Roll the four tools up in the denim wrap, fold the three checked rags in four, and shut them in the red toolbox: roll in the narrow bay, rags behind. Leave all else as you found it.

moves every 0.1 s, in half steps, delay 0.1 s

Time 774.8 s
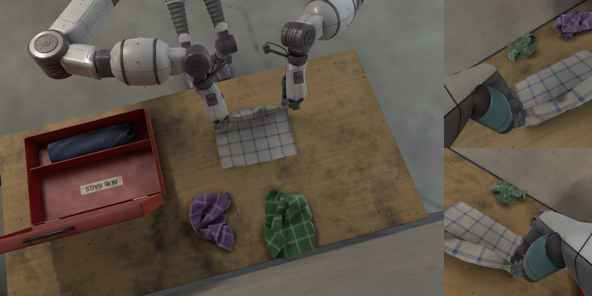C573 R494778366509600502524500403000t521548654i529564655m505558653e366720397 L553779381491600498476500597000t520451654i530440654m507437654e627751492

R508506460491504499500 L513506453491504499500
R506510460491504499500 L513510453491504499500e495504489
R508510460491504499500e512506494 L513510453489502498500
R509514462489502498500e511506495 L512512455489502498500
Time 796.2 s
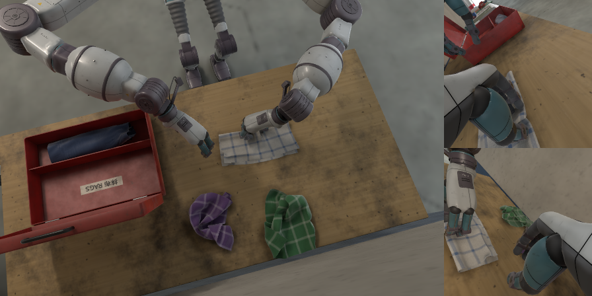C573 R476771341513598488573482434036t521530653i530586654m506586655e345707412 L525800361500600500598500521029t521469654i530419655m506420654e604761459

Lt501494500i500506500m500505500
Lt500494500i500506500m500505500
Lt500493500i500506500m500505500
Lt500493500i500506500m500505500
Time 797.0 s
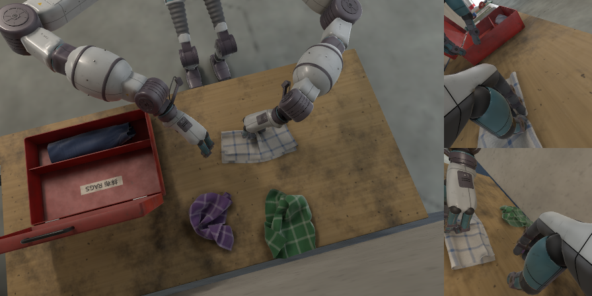C573 R476771341513598488573482434036t521530653i530586654m506586655e345707412 L525800361500600500598500521006t520459654i530432655m506432655e604761459

Lm500506499
Lt501496499i500504499m500501499
Lt502483495i499512496m501503497
Lt504472490i499519492m501507496
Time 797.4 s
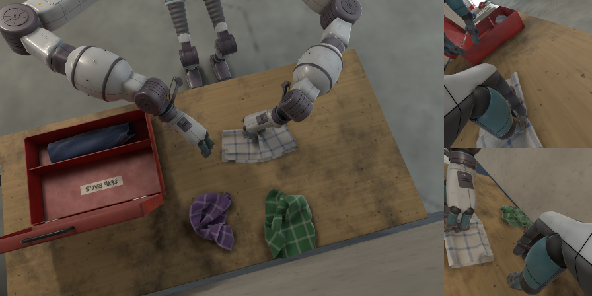C573 R476771341513598488573482434036t521530653i530586654m506586655e345707412 L525800361500600500598500521003t520459654i530435655m506436654e604761459

Lt505467487i498522490m501510495
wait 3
Lt505467487
hold
L500508500
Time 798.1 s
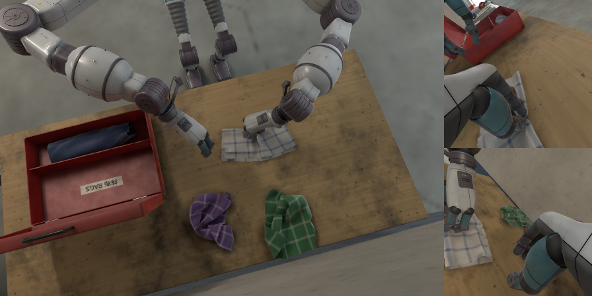C573 R476771341513598488573482434036t521530653i530586654m506586655e345707412 L525800361500600500598500521000t521456653i532437655m506435654e604761459

Li497522490m500511495
L500506500
hold
Li499523490
Lt506467487
Li499523489
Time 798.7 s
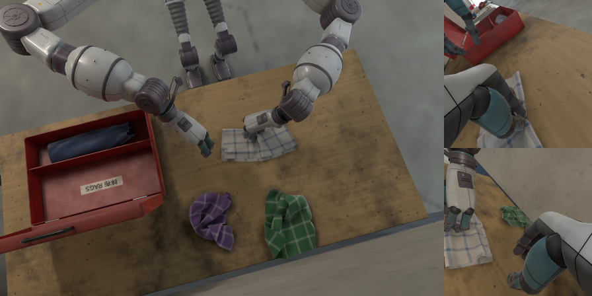C573 R476771341513598488573482434036t521530653i530586654m506586655e345707412 L525800361500600500598500521000t519456653i529437655m505436654e604761459

L501508498t506466486i499523489m502511494
hold
L500506500
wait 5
L500508500
hold
hold
hold
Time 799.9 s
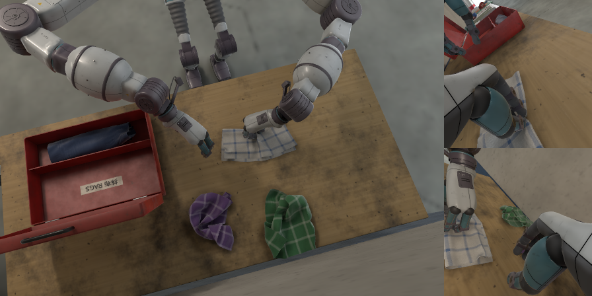C573 R476771341513598488573482434036t521530653i530586654m506586655e345707412 L525800361500600500598500521000t520456653i530437655m506436654e604761460

L500500500497500501500
L500500500494500498500
L501494503485502497500
L499486504479502495500
L499480509475500495500
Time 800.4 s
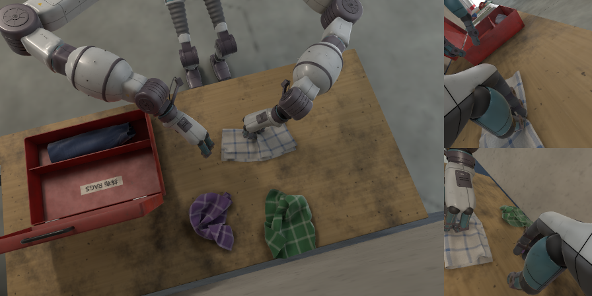C573 R476772341513598488573482434036t521530653i530586654m506586655e345707412 L525799361501600495598500520000t520456653i530437655m506436655e605761461

L499480509470500494500
L499482509467500494500
L499484509467500494500
L497486508469500496500e527498535
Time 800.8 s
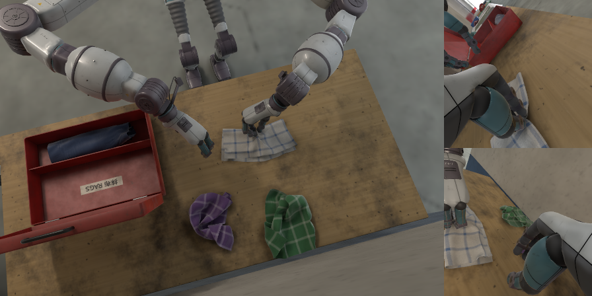C573 R476771341513598488573482434036t521530653i530586654m506586655e345707412 L525795362506597475598500520000t520456653i530437655m506436655e611761468

L497486508469500496500
L499486509467500494500
L499488509468500493500
L500490507472502495500
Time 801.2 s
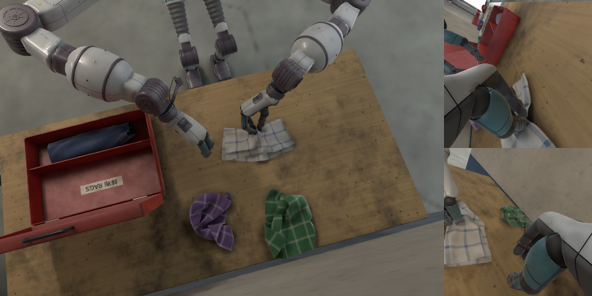C573 R476771341513598488573482434036t521530653i530586654m506586655e345708412 L525792362510588454598500521000t520456653i530437655m506436655e616761475

L498492506476502496500
L499494504482500497500
L499496502488500496500
L499498502494500498500
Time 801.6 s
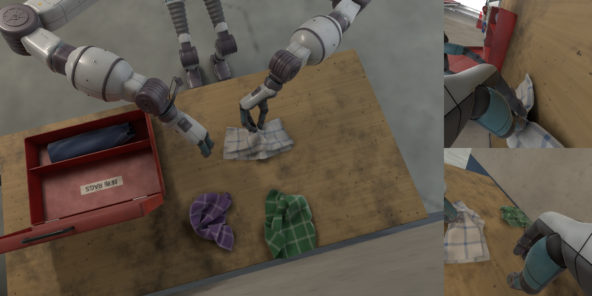C573 R476771341513598488573482434036t521530653i530586654m506586655e345708412 L525790363512579439598500520000t520456653i530437655m506436655e618763480

hold
L500500500
hold
L500502500
L500504500
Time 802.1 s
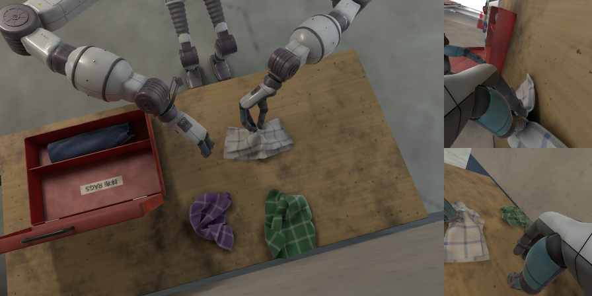C573 R476771341513598488573482434036t521530653i530586654m506586655e345708412 L525790363513577437598500520000t520456653i530437655m506436655e619764481

L499510502502500501500
L499520504504500501500
L498528506506500502500
L499530504506500502500
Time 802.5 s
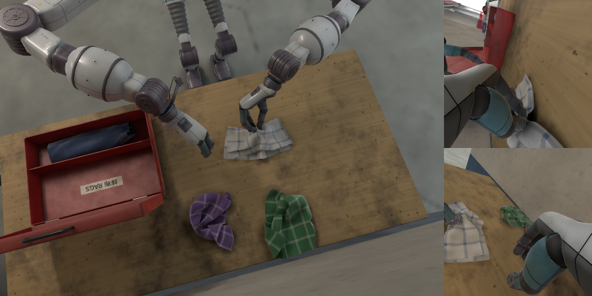C573 R476771341513598488573482434036t521530653i530586654m506586655e345708412 L525792364513578439598500520000t520456653i530437655m506436655e618765481

L499530504506500502500
L499524504506500502500
L499516504
hold
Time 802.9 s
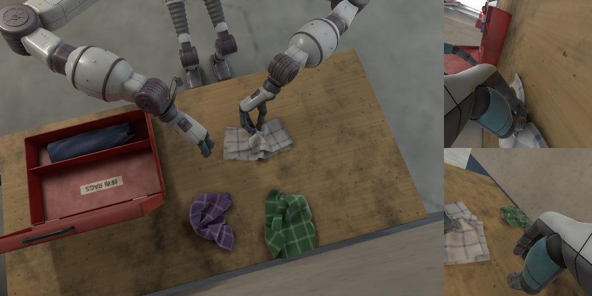C573 R476771341513598488573482434036t521530653i530586654m506586655e345708412 L525798365512581442598501520000t520456653i530437655m506436655e618767482

hold
L500500500
hold
Lt505467487i498523490
Lt504478492i499513494m500504497
Lt502498498i499493499m500489500
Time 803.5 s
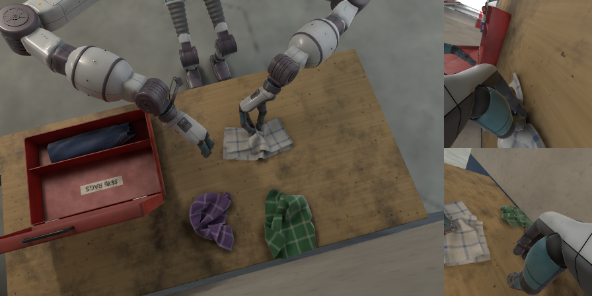C573 R476771341513598488573482434036t521530653i530586654m506586655e345708412 L525798365512581442598501520000t520455653i530436655m506436654e618767482

Lt501513500i500482499m500484500
Lt501517500i499478499m500485499
Lt501517501i500481500m500486500
Lt500507500i500491500m500492500
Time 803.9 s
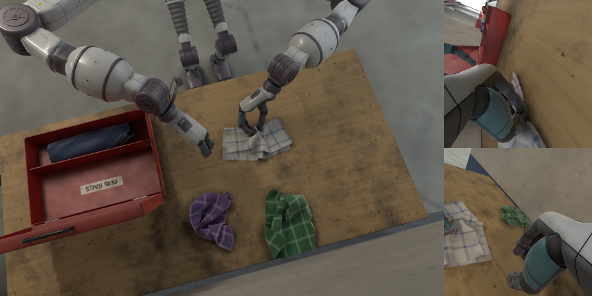C573 R476771341513598488573482434036t521530653i530586654m506586655e345708412 L525798365512581442598501520022t521464653i530422654m506421654e618767482

Li500498501
Lt500499500i500501500
hold
Li500501500
hold
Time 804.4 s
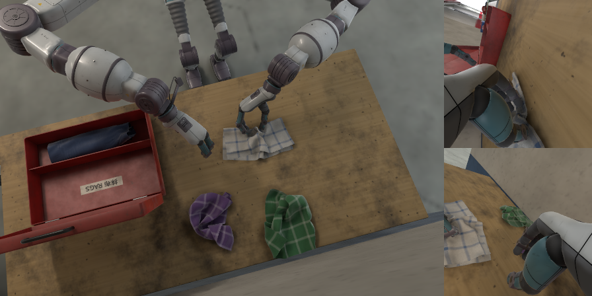C573 R476771341513598488573482434036t521530653i530586654m506586655e345708412 L525798365512581442598501520036t521470653i530414655m506414654e618767482

Lt500498500i500501500
Lt500495499i500503499m500502500
Lt500494499i500504499
Lt500496500
Lt500499500i500501500
Lt500502501
R502500501500502500500 L501492503503498499500m500501500
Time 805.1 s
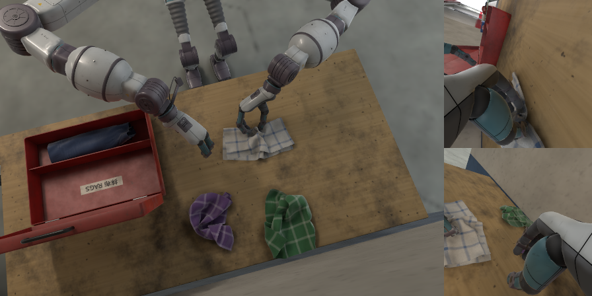C573 R476771341513598488573482434036t521530653i530586654m506586655e345708412 L525798365512581442598501520028t522465652i530418654m506415654e618767482

R504500501502506501500 L499482504504494501500i500499500
R508500503503510502500 L499462509506490502500e503476492
R512500504503512502500 L499452512509486501500t500504500i500497500m500498500e504472491
R513500502502514504500 L505448511511480502500e504472491
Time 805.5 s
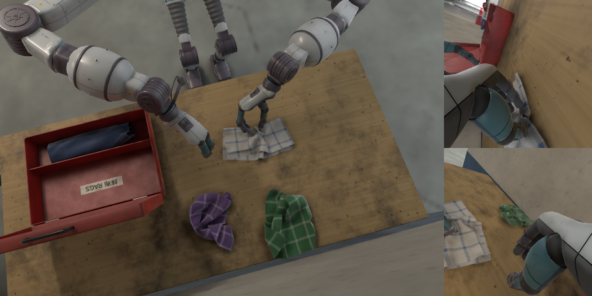C573 R477772341512599489570483431036t521530653i530586654m506586655e346707411 L525795366513582445597500524030t521467653i530417654m506416654e618765481

R509500501 L503468507508484503500i500498501e502486494
R504500501502504501500 Le499492494
hold
R500500500500500500500
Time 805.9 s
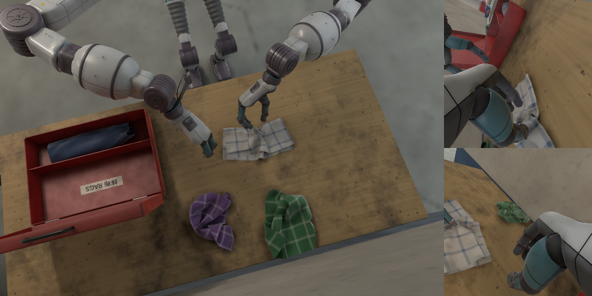C573 R479772342510599489566486426036t521530653i530586654m506586655e349706409 L525788368517585450594501533036t521470653i530414655m506414654e618761479

hold
hold
R502500501500502500500 L503498499502496501500
R503502502 L506498499503492502500
R506504502502506501500 L508494498505486503500
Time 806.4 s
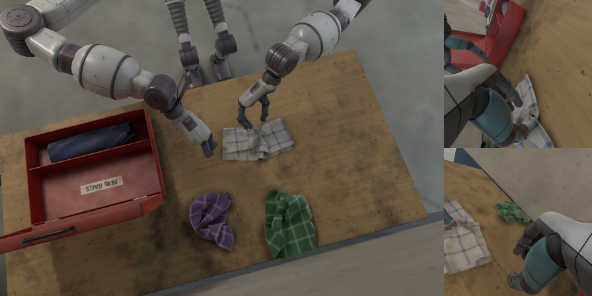C573 R479772342510599489566486426036t521530653i530586654m506586655e349706409 L525788368517585451594501534036t521470653i530414655m506414654e618761479

R508504503502510501500 L514492497507482505500
R512504504503512502500 L519490496509476508500
R515506506503512502500 L522490496510470510500
R515508506503514502500 L522488496510468510500
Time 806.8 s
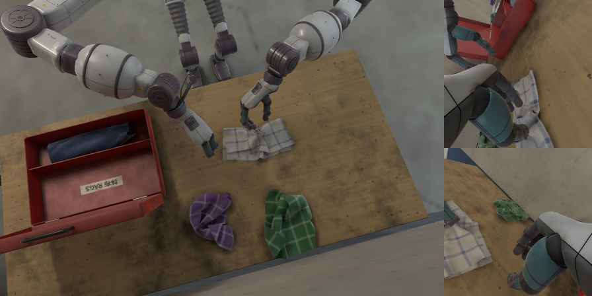C573 R480772343508599490561487422036t521530653i530586654m506586655e351705408 L528786368520588457589502546036t521470653i530414655m506414654e618761479

R514508507503514502500 L522486496510470510500
R514506507503514502500 L522488496510470510500
R515506506503514502500 L524488497512470508500
R514508505503514502500 L524488497512470508500
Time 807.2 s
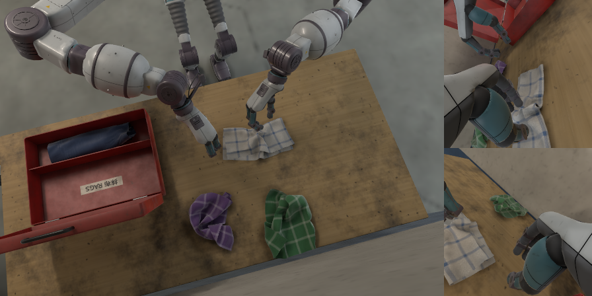C573 R483774344506600492553490416036t521530653i530586654m506586655e356704405 L533784367521593469576504564036t521470653i530414655m506414654e618760478

R514508505502514501500e525488488 L522488496512470508500e500486493
R513506506501514503500 L522488496510470510500
R514506507502514504500 L525488495509470508500
R517508507503512502500 L525490495509468508500
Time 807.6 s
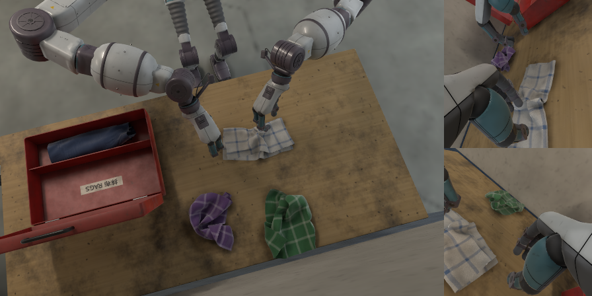C573 R486775345504600493545492411036t521530653i530586654m506586655e361702403 L537782367521596481561503579036t521470653i530414655m506414654e618758477

R517508504503512502500 L525494493509468508500
R517508504503512502500 L526498491508468510500
R520508506504512501500 L527500489506468509500
R522510508504512501500 L527502489504468508500
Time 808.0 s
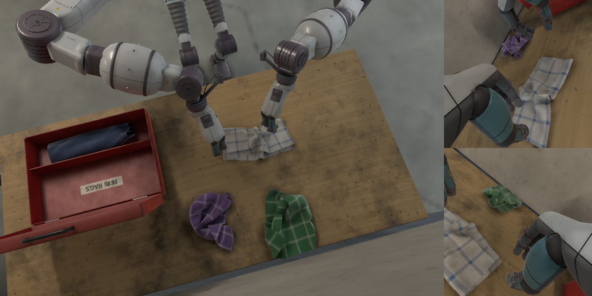C573 R489777346502600495537495407036t521530653i530586654m506586655e367701400 L543781366517598491541501591036t521470653i530414655m506414654e618758476

R522510508503512502500 L525502488502470508500
R521510505503512502500 L527504489502468508500e502498501
R521508505504512501500 L527504489502468508500
R521508505504512501500e534490489 L528504488502468508500
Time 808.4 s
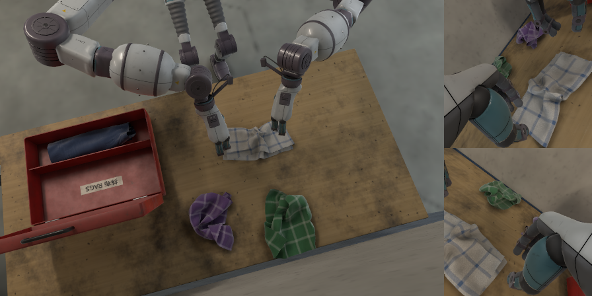C573 R493779348501600498529498404036t521530653i530586654m506586655e373701398 L548781364512599497520500598036t521470653i530414655m506414654e617758476

R521510505503512502500 L528504488503468509500
R523510506502512501500 L528504488503468509500
R522512508504512501500 L527504489503468509500
R518508505504510501500 L524504490503472507500
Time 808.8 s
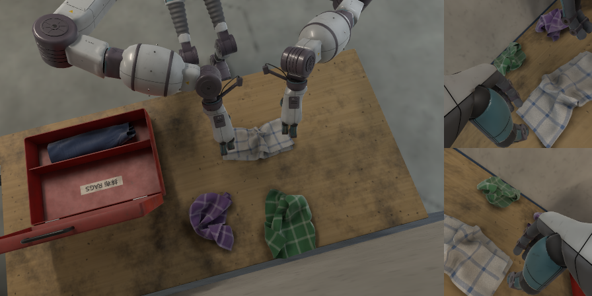C573 R497781349500600501520501402036t521530653i530586654m506586655e380700395 L553782362505600501497499600036t521470653i530414655m506414654e617759476

R517506504502508501500 L520502492501476506500
R511504502502506501500 L515502493501482503500
R506504502502504501500 L509500497501488503500
L504500498
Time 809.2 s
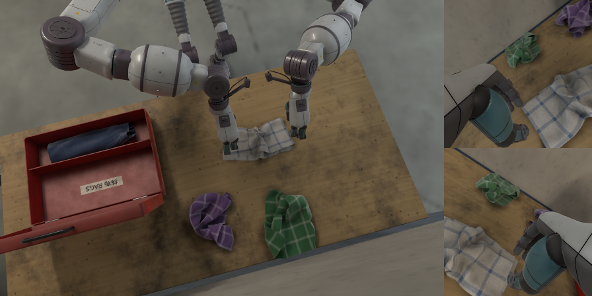C573 R501782350499600503514503401036t521530653i530586654m506586655e385700394 L558783361500600503479497598036t521470653i530414655m506414654e616760475

hold
hold
hold
R503504499 L498504499500498500500e499510494
R504510498 L497510498
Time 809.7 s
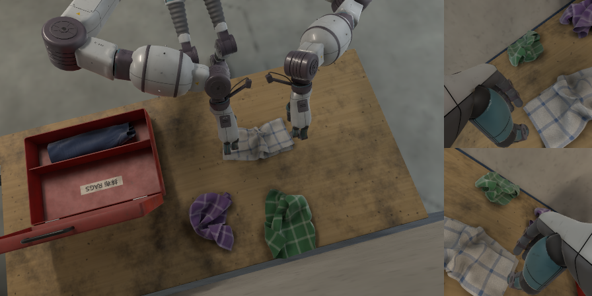C573 R501783350499600504513504401036t521530653i530586654m506586655e385701394 L558783360499600503477497597036t521470653i530414655m506414654e616760475

R506522495 L495524494500494500500
R510526490 L492528490500492500500
R508538491 L488542489500490500500
R507544490 L488548489500492500500
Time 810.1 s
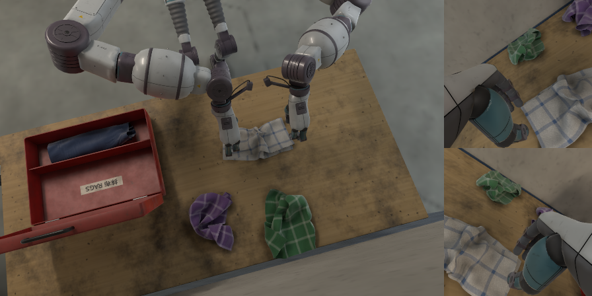C573 R502786349499600504513504401036t521530653i530586654m506586655e387703393 L557787359499600503473497596036t521470653i530414655m506414654e615763474

R505546493e507520493 L491548492501494498500
R505538496498500499500e509516494 L496540495
R504526498e502510497 L498528499500498500500
R502518501e504506498 L500518500
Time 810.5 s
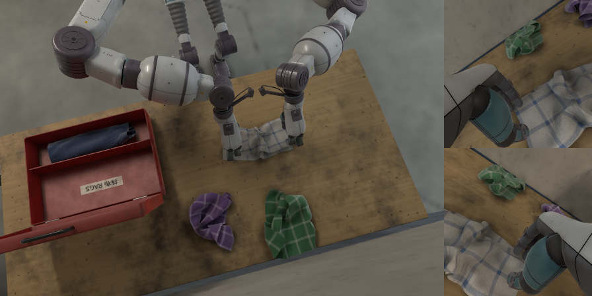C573 R504795348499600503513503401036t521530653i530586654m506586655e389708391 L555797357499600504469496595036t521470653i530414655m506414654e613768473

Re503500499 L500506500
R500504500
hold
hold
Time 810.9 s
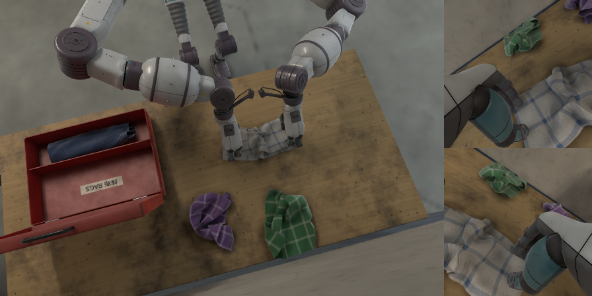C573 R504797348499600503513503401036t521530653i530586654m506586655e390708391 L555798358499600504468496595036t521470653i530414655m506414654e613768473

hold
L500502500
L501506498
L501510498
L498512499
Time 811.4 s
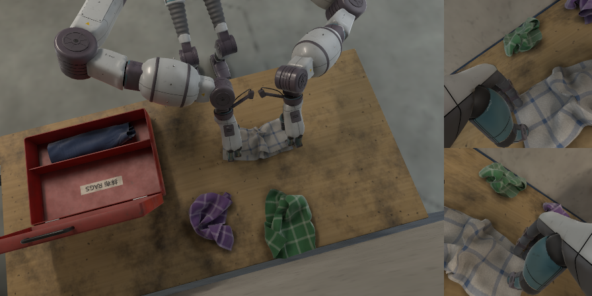C573 R504797348500600503513503401036t521530653i530586654m506586655e390709391 L555799357499600504468496595036t521470653i530414655m506414654e613769473

L498512499498500499500
L500500500500500500500
Li500499500m500499501
Li500499500
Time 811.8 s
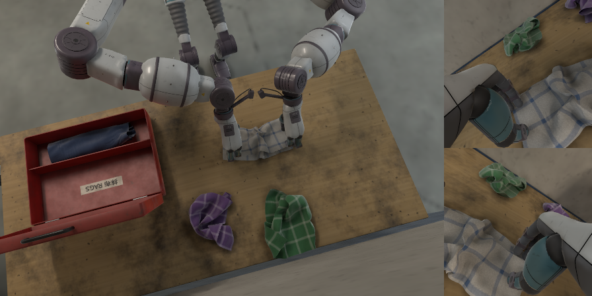C573 R504797348500600503513503401036t521530653i530586654m506586655e390709391 L555799357499600503468497595036t521470653i530415655m506414654e612769473

hold
hold
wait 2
R500502500 Lm500500499
R500506500
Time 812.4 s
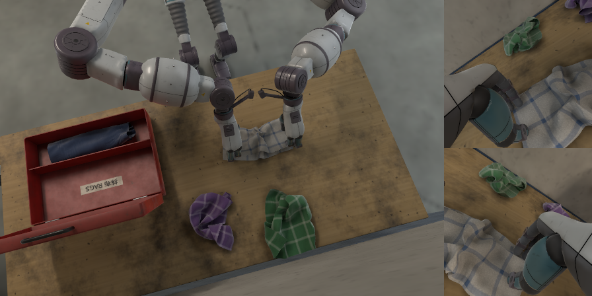C573 R504797348500600503513503401036t521530653i530586654m506586655e390709391 L555799357499600503468497595036t521470653i530414655m506414655e612769473

R500510500
R500512500
R500512500
R500510500
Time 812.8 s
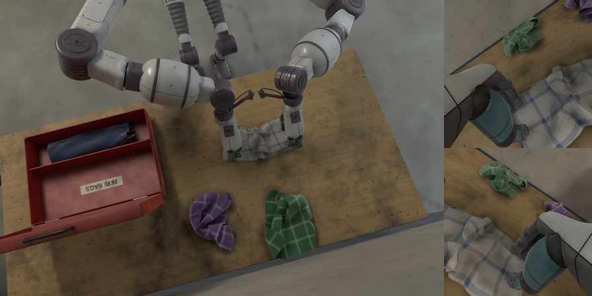C573 R504799348500600503513503401036t521530653i530586654m506586654e390710390 L555799357499600503468496595036t521470653i530414655m506414654e612769473

R500500500 L500500500
hold
Rm500501500 Lm500500501
hold
hold
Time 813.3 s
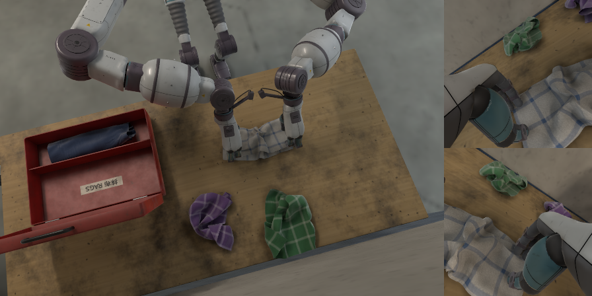C573 R504799348500600503513503401036t521530653i530586654m506586654e390710390 L555799357499600503468496595036t521470653i530414655m506414655e612769473

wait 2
R500502500m500501501 L500502500
R500504500 L500504500
R500506500 L500506500i501499500m500500499
R500508500i500501500 L500508500
hold
R500506500 L500508500
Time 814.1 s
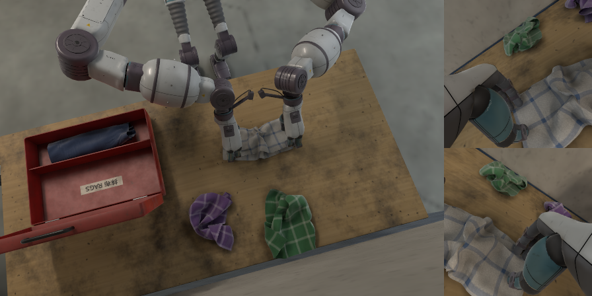C573 R504799348500600503513503401036t521530653i530586654m506586654e390710390 L555800357499600503468497595036t521470653i530414654m506414654e612769473

hold
Rm501501501
Lm500500501
hold
Ri500501501 Li499500500
Rt500504500i500497500m499496500
R499506502t500505500i500495500m499495500 L499508502
R501506503t500505500i500494500m500495500
